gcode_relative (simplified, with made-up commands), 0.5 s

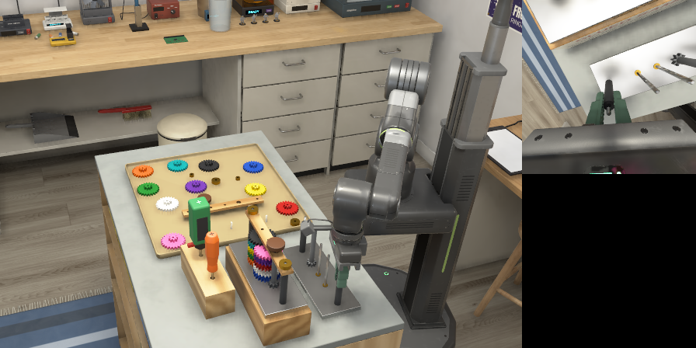R 335 564 91, 0 0 -100, -2 -100 0, 14. Base. Camera 677 1633 1084, -12 -83 -55, -99 12 3

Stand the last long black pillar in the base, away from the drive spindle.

G91 G1 X-0.2 Y-0.3 Z-1.5 A0.0 B-0.1 C0.0 S25.1
